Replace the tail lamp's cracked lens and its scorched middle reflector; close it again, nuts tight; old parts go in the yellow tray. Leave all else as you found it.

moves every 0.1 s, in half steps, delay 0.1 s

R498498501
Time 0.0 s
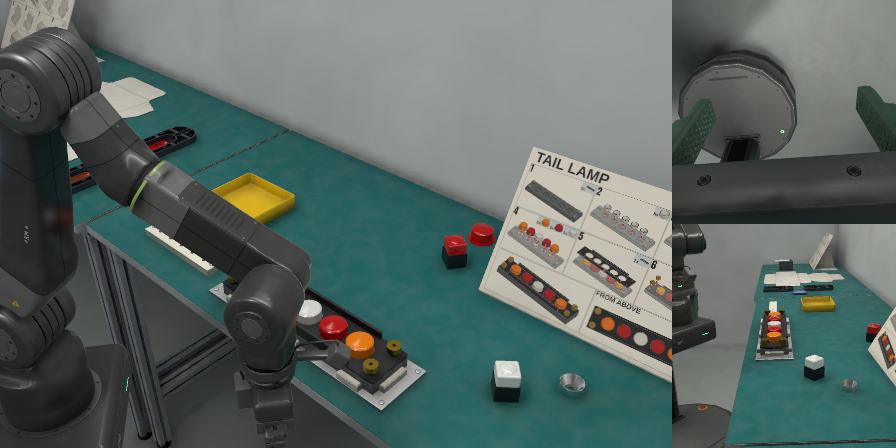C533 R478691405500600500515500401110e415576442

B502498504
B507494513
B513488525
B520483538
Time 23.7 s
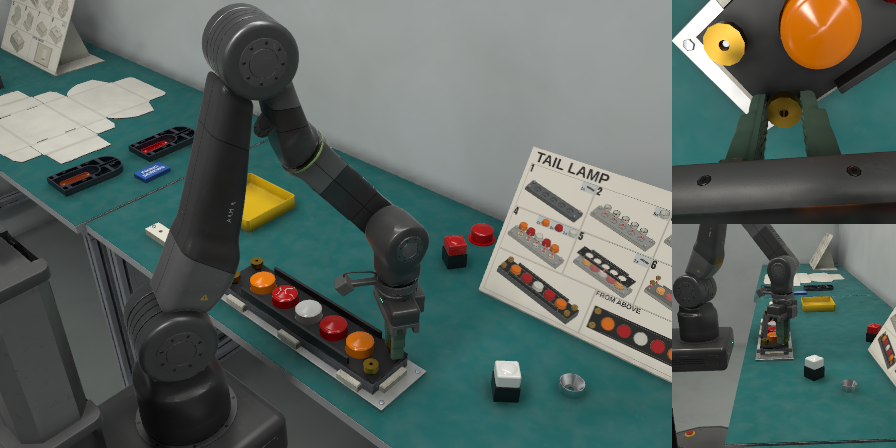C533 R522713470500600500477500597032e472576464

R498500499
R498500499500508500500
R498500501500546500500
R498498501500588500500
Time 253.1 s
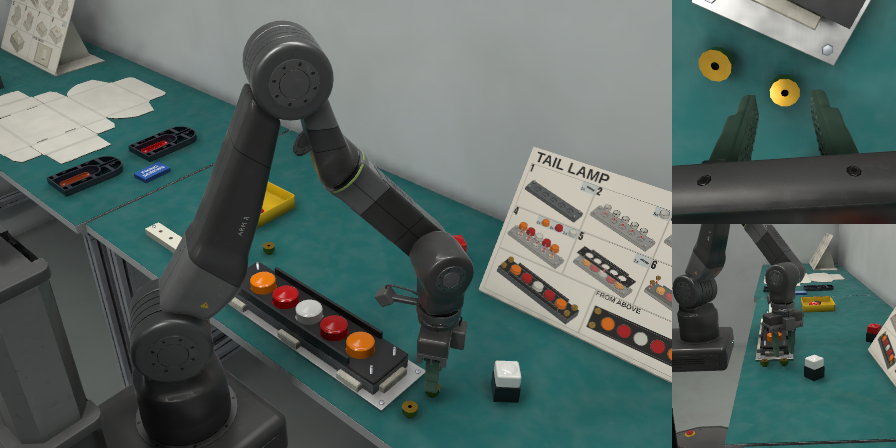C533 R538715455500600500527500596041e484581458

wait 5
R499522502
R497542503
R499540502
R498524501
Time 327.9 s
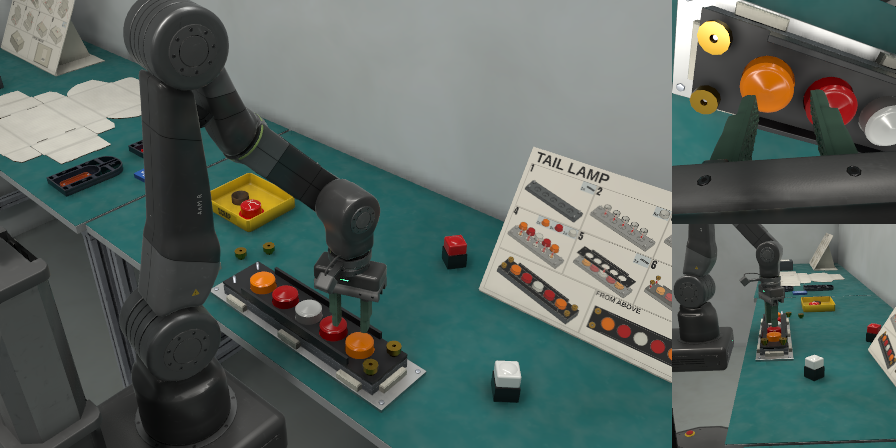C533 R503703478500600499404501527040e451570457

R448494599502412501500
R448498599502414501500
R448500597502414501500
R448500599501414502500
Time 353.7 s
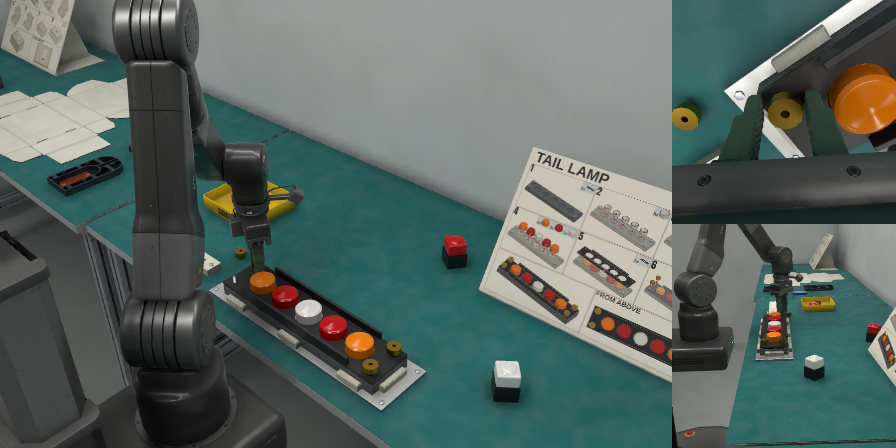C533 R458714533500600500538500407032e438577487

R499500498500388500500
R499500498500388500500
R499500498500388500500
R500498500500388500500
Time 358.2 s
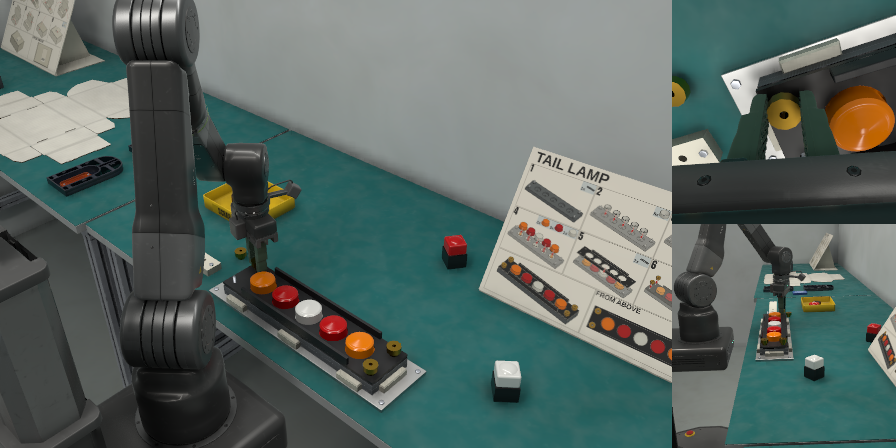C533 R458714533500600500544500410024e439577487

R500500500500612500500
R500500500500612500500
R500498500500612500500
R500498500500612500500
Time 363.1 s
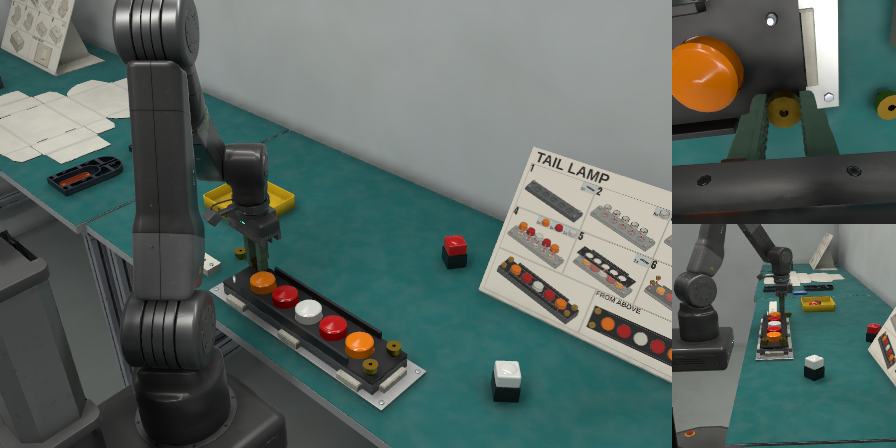C533 R458714533500600500439500579024e438577487

R499498498500606500500
R500498500500606500500
R500498500500606500500
R500498500500608500500
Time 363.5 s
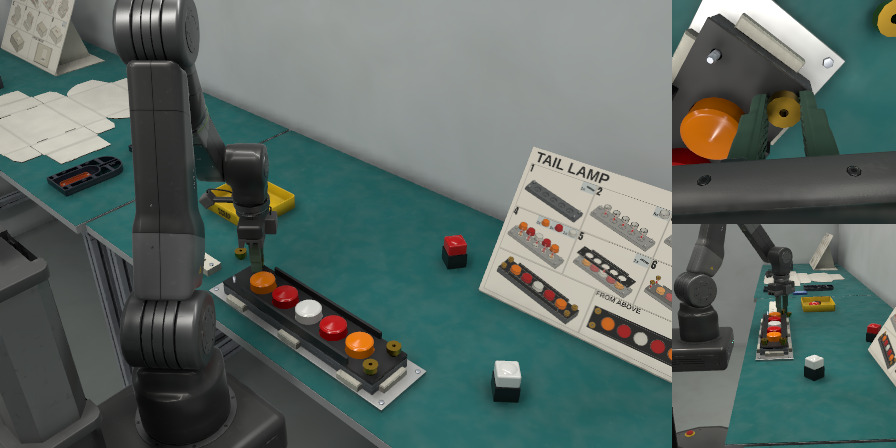C533 R458714533500600500513500599024e438577487

R500498500500608500500
R500498500500606500500
R500498500500606500500
R500498500500608500500
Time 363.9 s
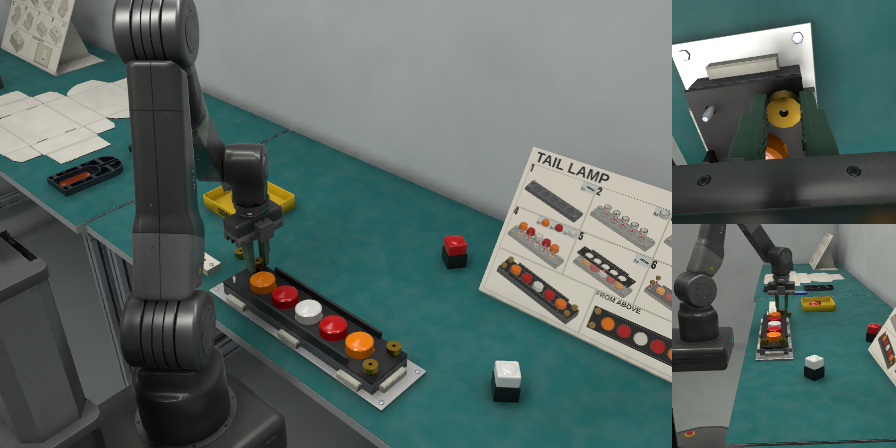C533 R458714533500600500580500560024e438577487

R500498500500608500500
R501498502500606500500
R501498502500606500500
R502498501500608500500
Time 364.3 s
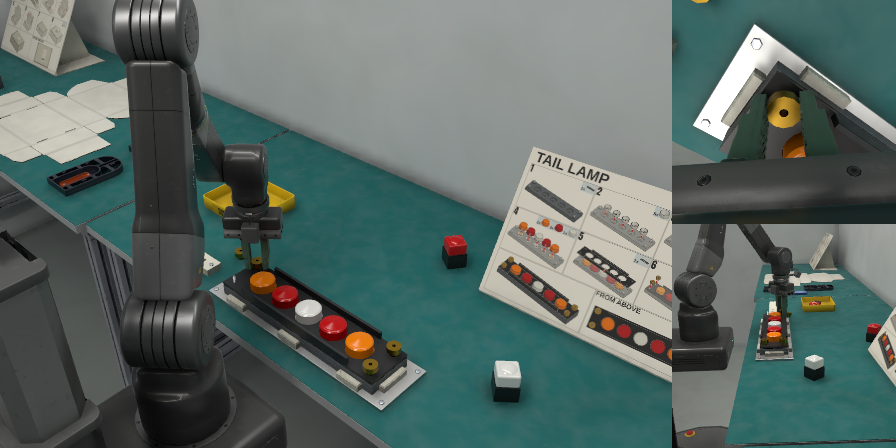C533 R458714533500600500599500485024e438577487

R502498501500608500500
R502498501500606500500
R502498501500606500500
R502498501500608500500
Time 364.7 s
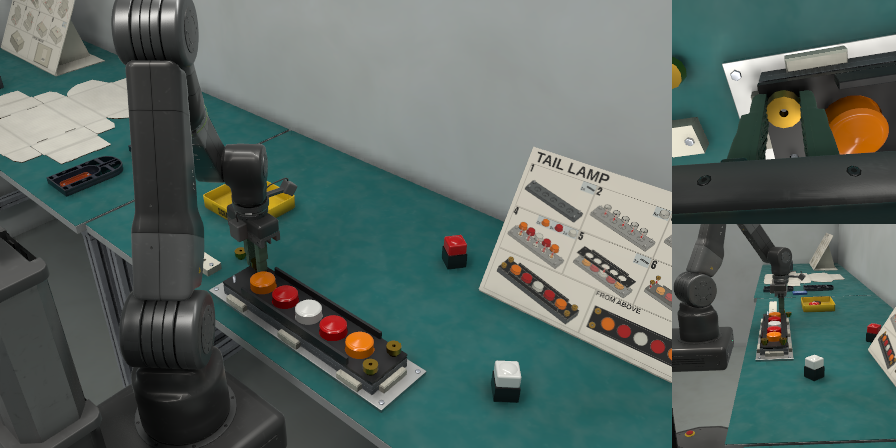C533 R457714533500600500559500419024e438577487

R502498499500608500500
R502498499500606500500
R502498499500606500500
R504498499500608500500
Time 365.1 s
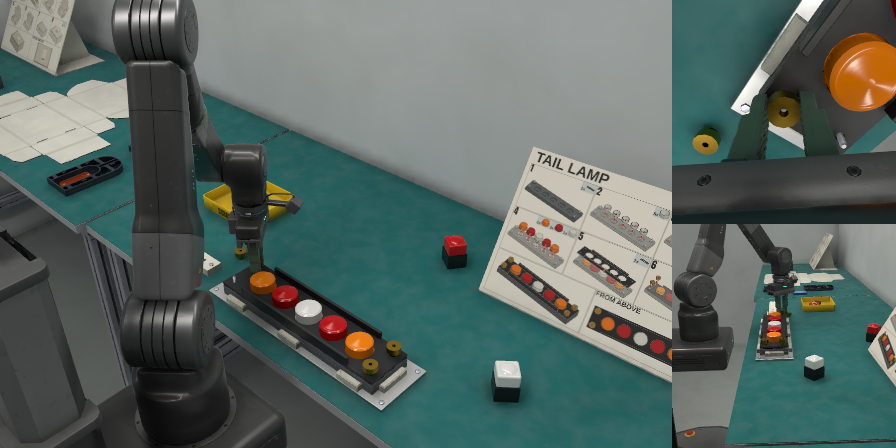C533 R457714533500600500484500401024e438577487

R504498499500610500500
R502498499500612500500
R500498500500604500500
R500498500500566500500
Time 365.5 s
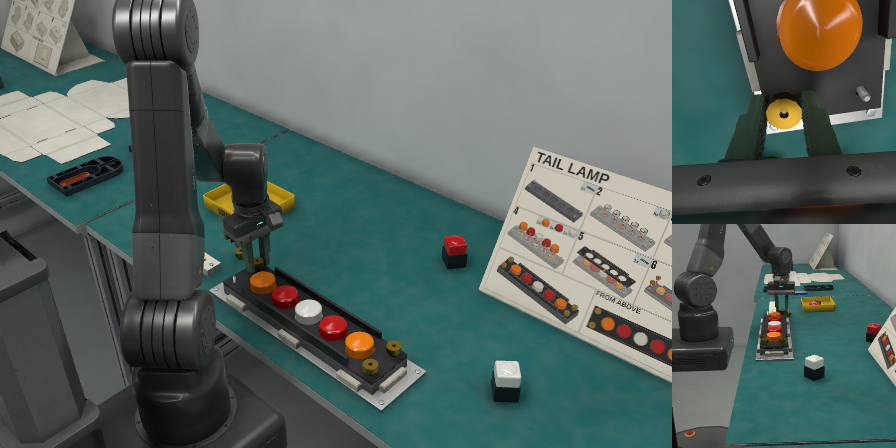C533 R458714533500600500419500442026e438577488

R502500499500526500500
hold
hold
R502500499502500499512
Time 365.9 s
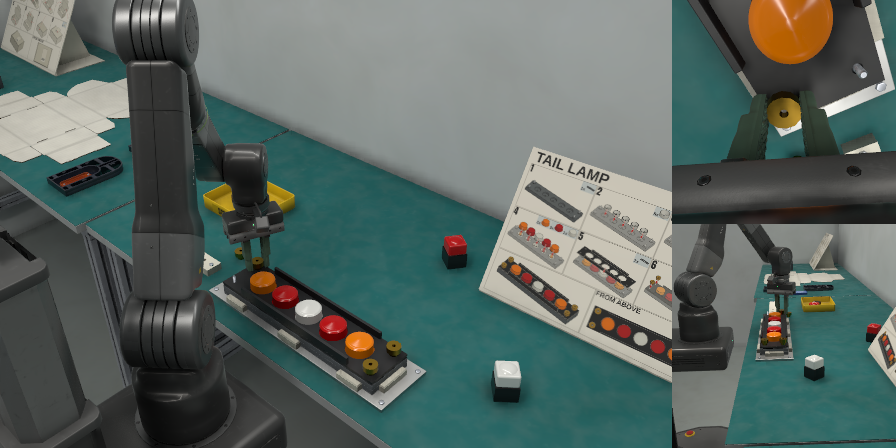C533 R458714533500600499409500459024e438577488

hold
R502500499500498500500
hold
hold
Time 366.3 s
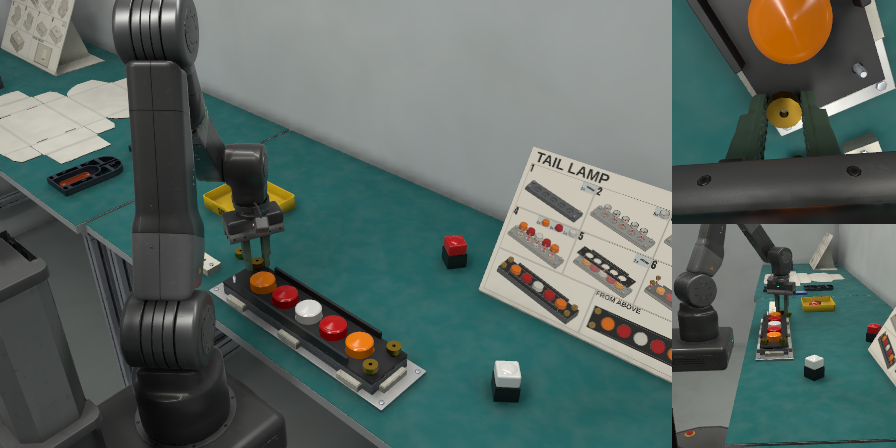C533 R458714533500600500409500460035e438577487

hold
R499494498
R499476498
R499458498500494500505
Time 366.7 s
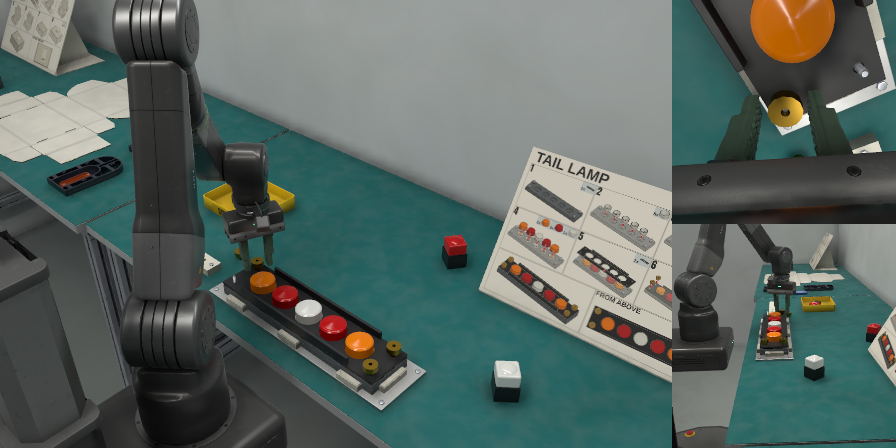C533 R458712533500600500409500459036e438576486

R497460505500462500500
R491470513500428500500
R486482525500406500500
R482488532500396500500
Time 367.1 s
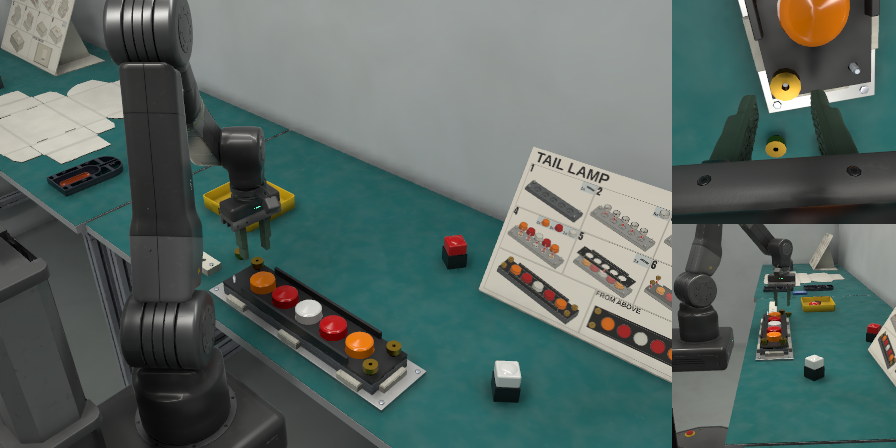C533 R456706535500600500429500429041e438574481

R480492539500392500500
R478496539500390500500
R478500539501390502500
R476502542501392502500
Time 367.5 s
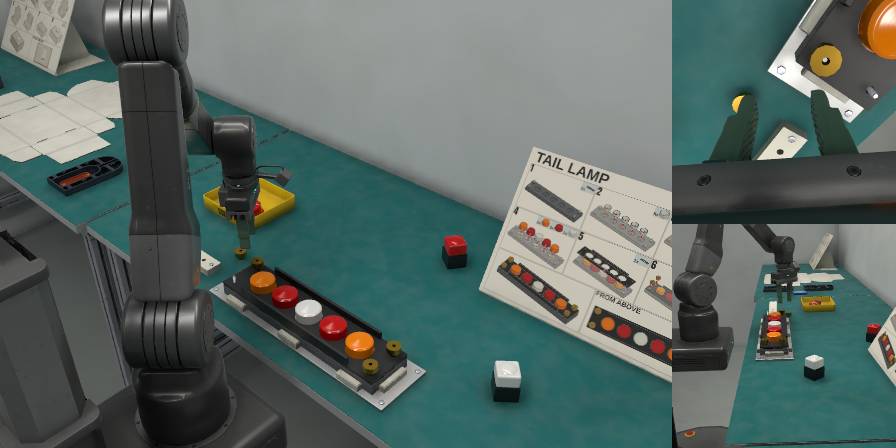C533 R451704545500600500512500401041e435576486

R479508537500392500500
R482514532502390499500
R486520525502390499500
R489524520500392500500
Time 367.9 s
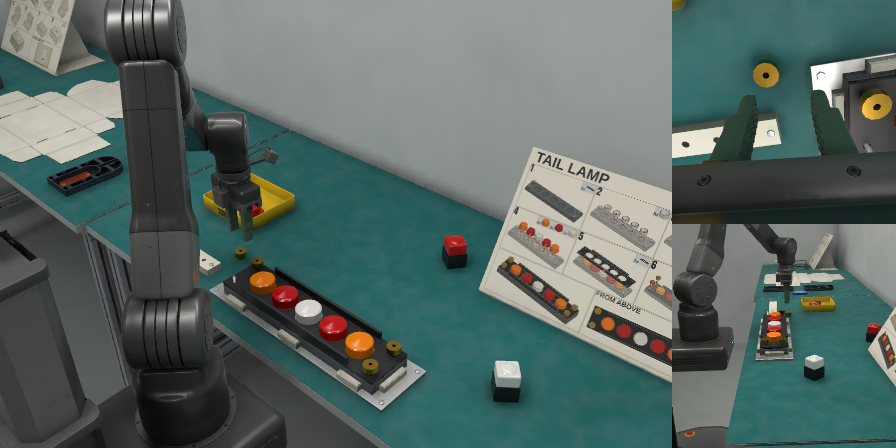C533 R447707551500600500574500433041e434578491

R492528515500398500500
R494530510500408500500
R499526502500430500500
R500518500501454502500
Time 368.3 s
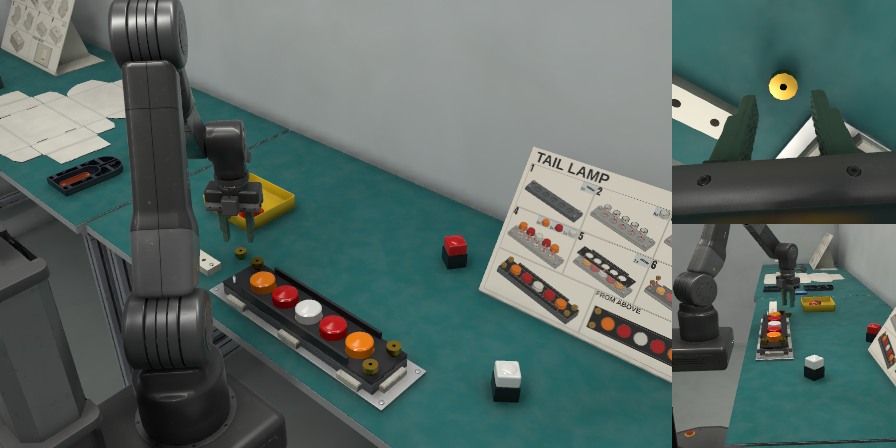C533 R446713555500600500600500497041e433582497

R499510498501476502500
R499504498
R501502498
R501500498
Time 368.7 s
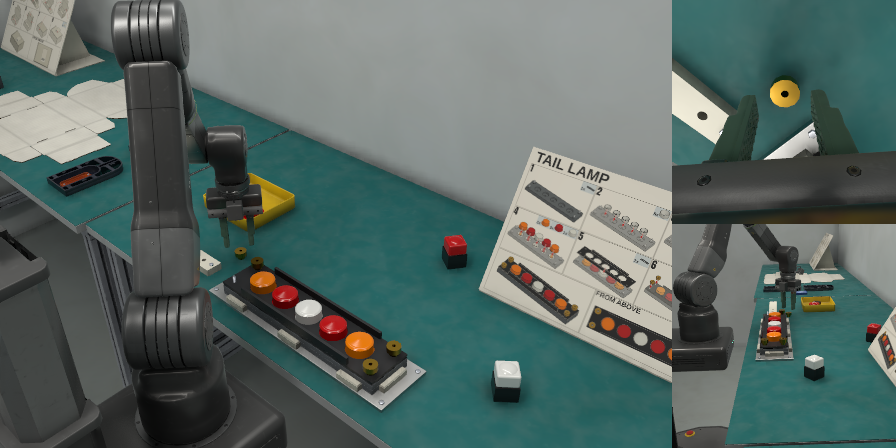C533 R446715555500600500599500513041e433583500

hold
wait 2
R501522498
R502542499
R502540499
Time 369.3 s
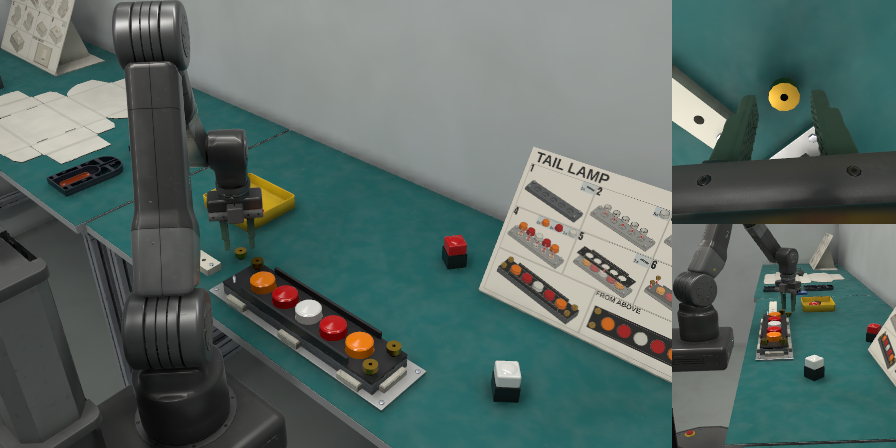C533 R446719555500600500599500513041e433584501

R500522500
R499508498
hold
hold
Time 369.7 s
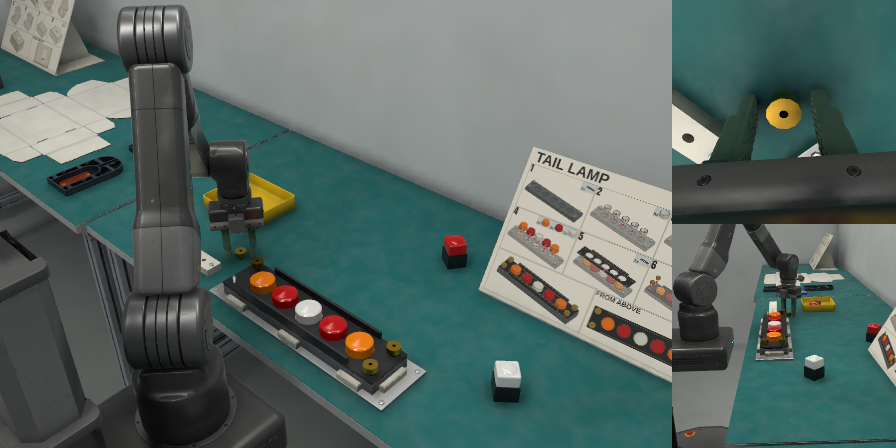C533 R446723555500600500599500513041e432587506

R501498498500500500460
hold
hold
hold
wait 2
